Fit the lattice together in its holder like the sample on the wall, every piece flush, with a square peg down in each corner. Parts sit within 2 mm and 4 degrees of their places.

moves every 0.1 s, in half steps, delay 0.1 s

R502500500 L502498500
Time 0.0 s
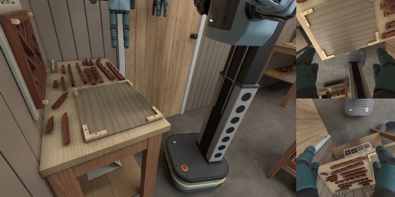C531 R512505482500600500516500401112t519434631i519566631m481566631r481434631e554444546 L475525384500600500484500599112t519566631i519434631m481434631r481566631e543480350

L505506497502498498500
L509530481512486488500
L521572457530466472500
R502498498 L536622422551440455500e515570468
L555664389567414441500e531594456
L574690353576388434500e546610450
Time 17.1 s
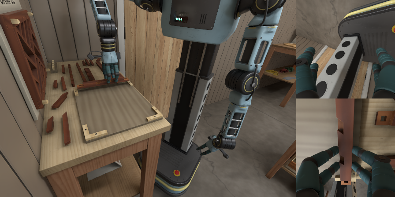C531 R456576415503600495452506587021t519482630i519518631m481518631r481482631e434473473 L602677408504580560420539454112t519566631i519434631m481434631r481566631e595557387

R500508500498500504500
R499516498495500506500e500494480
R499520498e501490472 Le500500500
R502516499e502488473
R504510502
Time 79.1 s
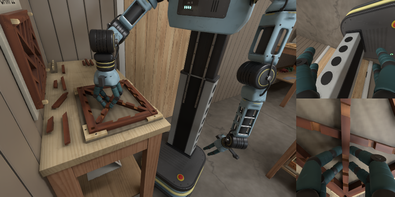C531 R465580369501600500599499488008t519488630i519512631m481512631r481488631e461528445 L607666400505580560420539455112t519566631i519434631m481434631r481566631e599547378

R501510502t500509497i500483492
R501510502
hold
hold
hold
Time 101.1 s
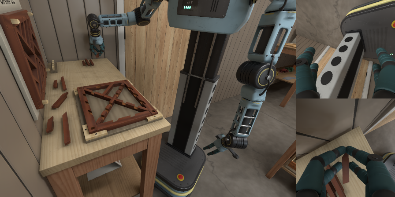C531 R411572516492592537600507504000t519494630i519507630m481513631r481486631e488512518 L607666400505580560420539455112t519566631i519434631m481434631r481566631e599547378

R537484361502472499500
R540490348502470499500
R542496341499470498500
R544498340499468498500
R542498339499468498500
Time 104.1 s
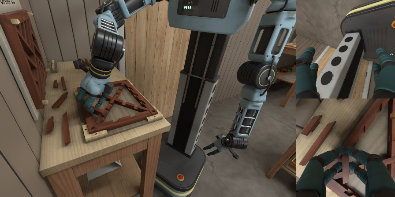C531 R453573354464592511541505591000t519493630i519507630m481513631r481486631e459510422 L607666400505580560420539455112t519566631i519434631m481434631r481566631e599547378

hold
hold
R500498503
hold
hold
R500500503
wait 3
R501500504502502499500
R499502506503502498500
R498504504
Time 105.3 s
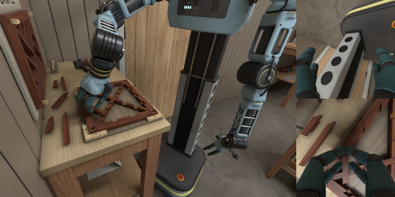C531 R452574354464592512541505591000t519493630i519507630m481513631r481486631e459510422 L607666400505580560420539455112t519566631i519434631m481434631r481566631e599547378

R500508503
R500510503
R501512502
R501510502
R501510502
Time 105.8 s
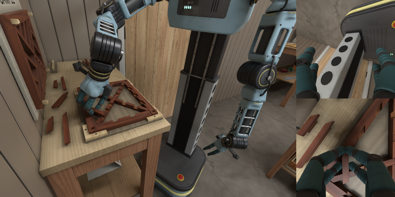C531 R452576354465593513542503591000t519493630i519507630m481513631r481486631e460511422 L607666400505580560420539455112t519566631i519434631m481434631r481566631e599547378

hold
R500502503500500500500
hold
hold
Rt500501500i500498499m500496498
Rt500496500i500503500m500499499r500501499
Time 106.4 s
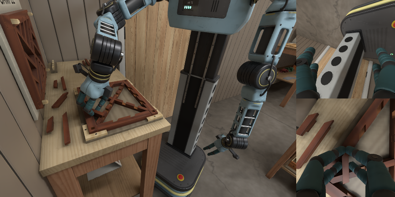C531 R452577354465593513542503591000t519493630i519507630m481513631r481486631e460511422 L607666400505580560420539455112t519566631i519434631m481434631r481566631e599547378

Rt500492501i500509501m500503500r500498500
Rt500490501i500510501m500504500r500497500
R501500502t500493501r500496501
hold
Rr500496501
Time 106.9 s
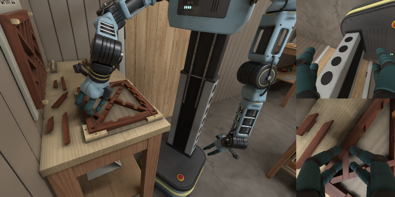C531 R452577355465593513542503591017t519483631i519516631m481517631r481485631e460511422 L607666400505580560420539455112t519566631i519434631m481434631r481566631e599547378

hold
R501494502
R500482503
R500478503503500500500t500506500i500495500m500495500r500504500
R500482500506502498500
Rt500506500i500495500r500506500
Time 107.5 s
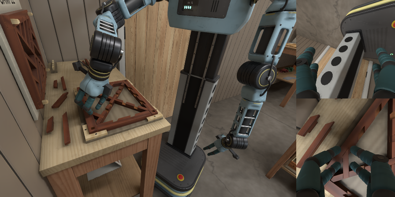C531 R452574355465593513542503591013t519486631i519515631m481516631r481483631e460510422 L607666400505580560420539455112t519566631i519434631m481434631r481566631e599547378

R502500499t500506500i500494500m500495500r500505500
R501506502502500499500t500506500i500495500m500495500r500505500
R501510502t500506500i500495500m500495500r500505500
R501510502i500494500m500495500r500505500
R501510502m500495500r500505500
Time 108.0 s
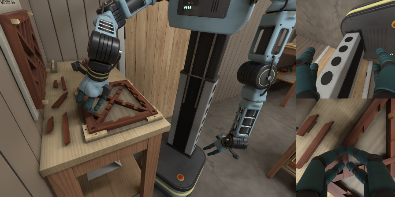C531 R452575354466593516542500591000t519494632i519508632m481509631r481491631e461510420 L607666400505580560420539455112t519566631i519434631m481434631r481566631e599547378

R501510502t500503498i500496498m500498499r500503499
R500510503t500505498i500493497m500495498r500505498
R500508503i500494497
Ri500493497r500505498
Rt500506498
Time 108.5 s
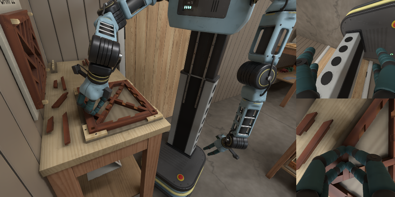C531 R452577354466593516542500591000t519495632i519507632m481507631r481493631e462511420 L607666400505580560420539455112t519566631i519434631m481434631r481566631e599547378

hold
Rt500505498i500494497
Rt500504498
hold
Ri500494497
hold
R500492503t500503498
R500482503i500495497
R500472503t500498499i500499498m500499499r500501499
R499466506t500491500i500507500m500506500r500494500
R489464519497504500500t500486500i500511500m500510500r500490500
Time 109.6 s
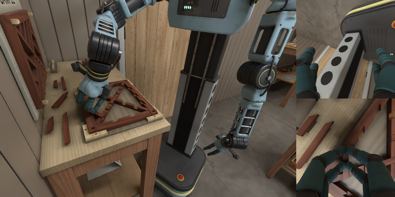C531 R452574354466593516542500591000t519494631i519508631m481507631r481493631e461510420 L607666399505580560420539455112t519566631i519434631m481434631r481566631e599547378

R472466536493508498500m500510500r500490500
R442472569486516498500
R416482600479524496500
R395492623474530495500i500501500
R387500635474532495500
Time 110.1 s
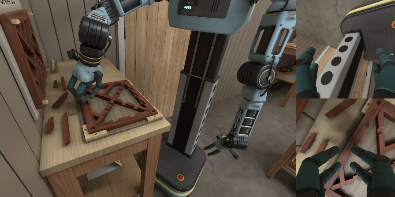C531 R440569368469595509552509585021t519481631i519519631m481517631r481483631e449508439 L607666400505580560420539455112t519566631i519434631m481434631r481566631e599547378

R385506639474534492500t500501500
R385510639474534492500i500499500
R386512638474534492500
R386514638474532492500
R387518635475532491500
